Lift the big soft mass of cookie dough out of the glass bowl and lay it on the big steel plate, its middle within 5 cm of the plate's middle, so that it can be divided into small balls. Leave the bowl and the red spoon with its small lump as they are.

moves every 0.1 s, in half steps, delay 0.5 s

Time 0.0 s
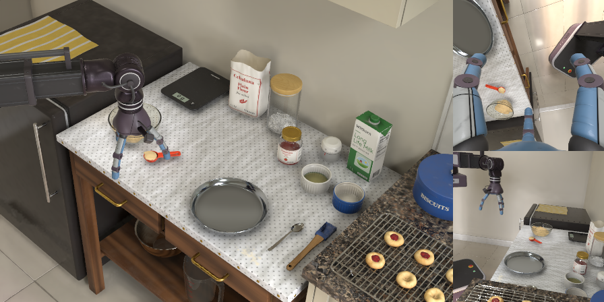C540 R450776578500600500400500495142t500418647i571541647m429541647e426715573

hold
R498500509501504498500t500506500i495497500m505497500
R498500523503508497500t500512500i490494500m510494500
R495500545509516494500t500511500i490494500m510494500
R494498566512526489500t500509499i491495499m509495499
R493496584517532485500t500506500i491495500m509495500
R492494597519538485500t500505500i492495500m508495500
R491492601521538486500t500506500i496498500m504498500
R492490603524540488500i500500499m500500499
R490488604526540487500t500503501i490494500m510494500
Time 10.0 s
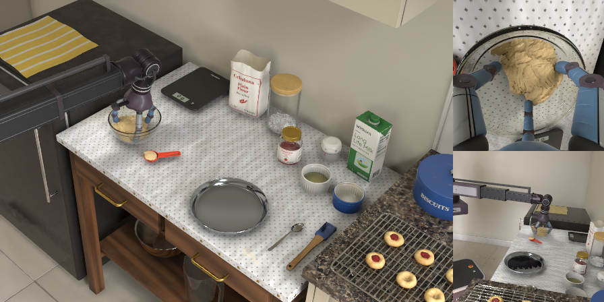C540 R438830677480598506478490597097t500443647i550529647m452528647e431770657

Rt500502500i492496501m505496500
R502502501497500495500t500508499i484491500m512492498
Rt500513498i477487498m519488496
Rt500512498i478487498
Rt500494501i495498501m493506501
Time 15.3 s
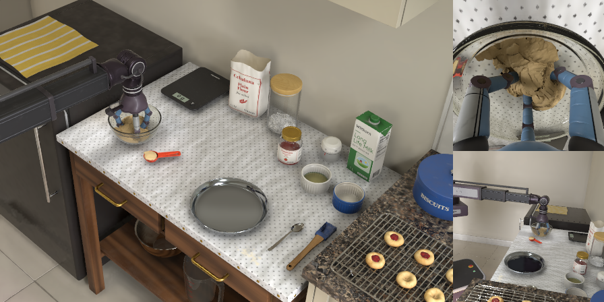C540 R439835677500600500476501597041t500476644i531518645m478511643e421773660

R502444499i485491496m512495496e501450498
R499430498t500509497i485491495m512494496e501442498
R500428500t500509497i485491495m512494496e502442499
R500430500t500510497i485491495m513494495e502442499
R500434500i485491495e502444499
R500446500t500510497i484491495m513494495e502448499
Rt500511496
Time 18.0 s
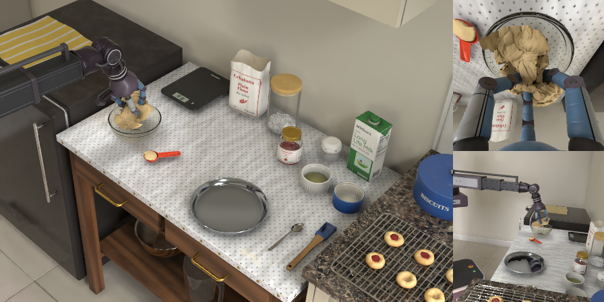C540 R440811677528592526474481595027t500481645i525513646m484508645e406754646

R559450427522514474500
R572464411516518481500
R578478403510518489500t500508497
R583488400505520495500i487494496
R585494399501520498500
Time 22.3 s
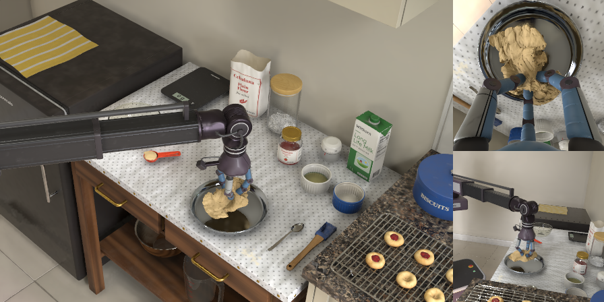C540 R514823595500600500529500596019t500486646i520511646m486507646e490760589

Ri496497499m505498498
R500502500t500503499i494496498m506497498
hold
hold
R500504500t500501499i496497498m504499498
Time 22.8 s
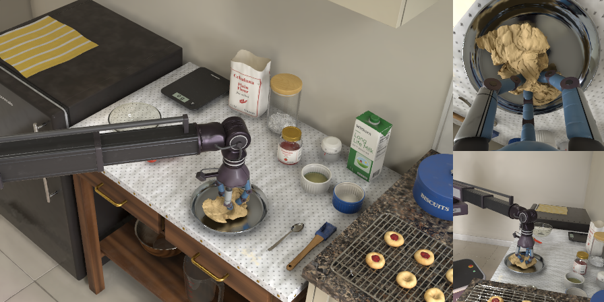C540 R514832595500600500529500596018t500487646i519512646m486507646e490771589

Rt500488501i505502500m493505500
Rt500476501i515508501m481512501
Rt500474501i517509501m477514501
Rt500474501i517509501m478514501
Rt500480500i509505500m482512500
Rt500493500i504502500m487509500
Rt500500501i500501500m491506500
Rt500504500i496498500m504498500
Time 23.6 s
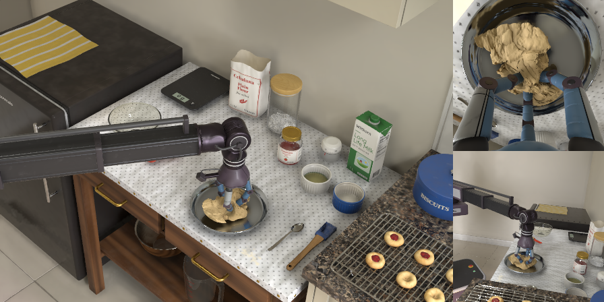C540 R514833595500600501529500596039t500474646i527516646m477512646e490771589

Rt500507500i491495499m514492499
Rt500510498i487492497m519489497
Rt500510498i488493497m516491497
Rt500507499i493496499m509495499
Rt500496501i508505502m492504502
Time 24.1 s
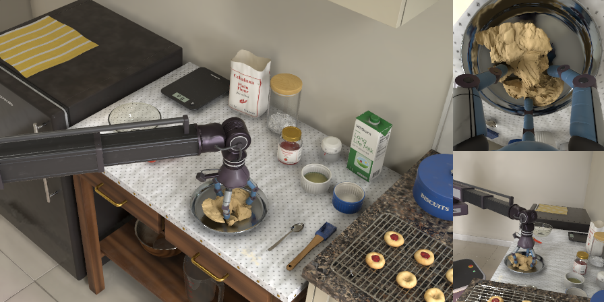C540 R514833595500600500529500596078t500454647i538522646m456526646e490771589

Rt500491502i514508503m486508503
Ri515509501m485509502
R500494500i506504501m494504501
R500482500i500500499e500482500
R500464500i498499500m501499500e500466500
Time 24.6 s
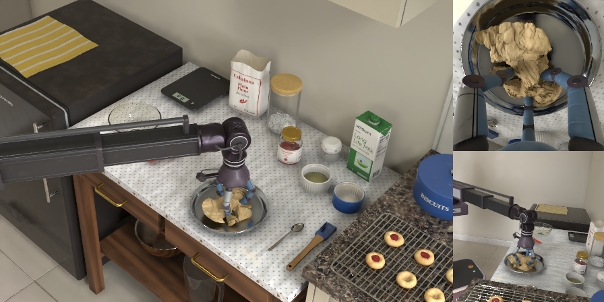C540 R514833595500600500529500596047t500466645i526515644m474515644e490771589

R500448500m502499500e500452500
R500442500e500444500
R500448500e500450500
R500466500e500466500
hold
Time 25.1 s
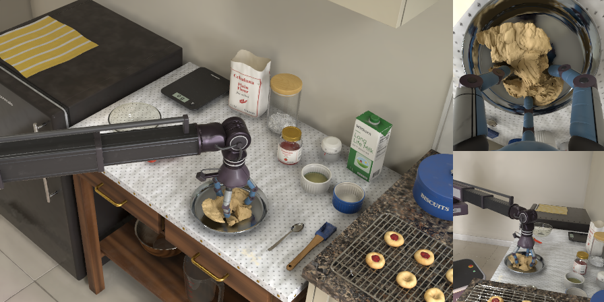C540 R514832595500600500529500596073t500457647i539523647m461523647e490770589

hold
hold
R498500501500500494500
R496500499503500487500
R491498498505500478500
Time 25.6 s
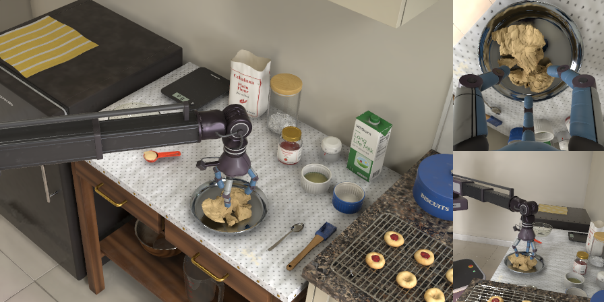C540 R514821595500600500529500596071t500457647i538522647m463522647e490760589

R489492499506500469500
R487488497508500461500
R485480498509500456500
R482474496509500456500
R480468495509500456500
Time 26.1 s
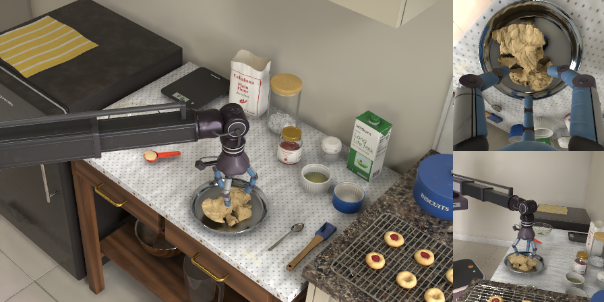C540 R514821595506600502529497596071t500457647i538522647m463522647e486760588

R474462494509500454500
R467458492511500454500
R456452491511500454500
R449448488511500456500
R445444488510500458500
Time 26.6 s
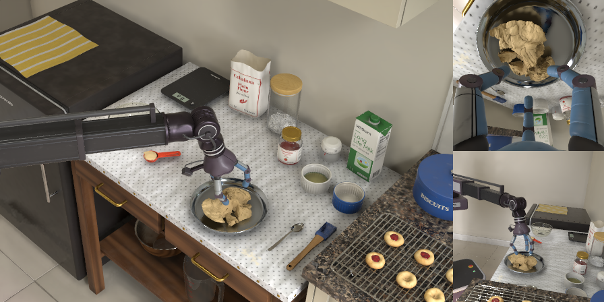C540 R512818594532594507526484595071t500457647i538522647m463522647e470760585

R446446489509500463500
R454454491506500469500
R467464494505502478500
R482478496503502487500
hold
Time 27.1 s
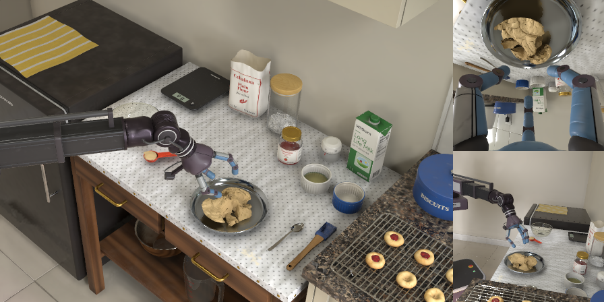C540 R505808592561578514518469593071t500457647i538522647m463522647e445760579

R498498499
hold
hold
hold
hold
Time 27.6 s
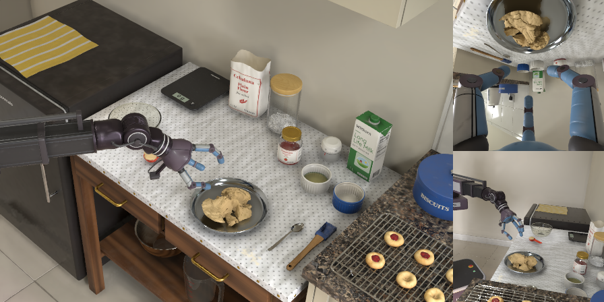C540 R497799591575565516512463592071t500457647i538522647m463522647e427760575

hold
hold
hold
hold
hold
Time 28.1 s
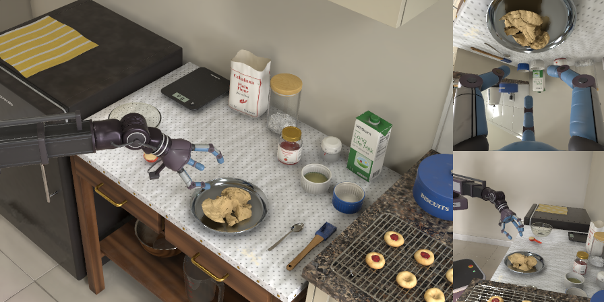C540 R497799591575564516512463592071t500457647i538522647m463522647e427760575

hold
hold
hold
hold
hold
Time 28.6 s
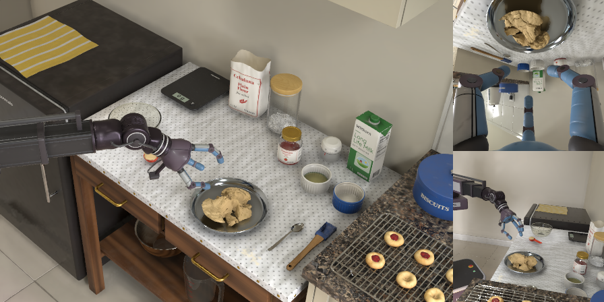C540 R497799591575565516512463592071t500457647i538522647m463522647e427760575

done
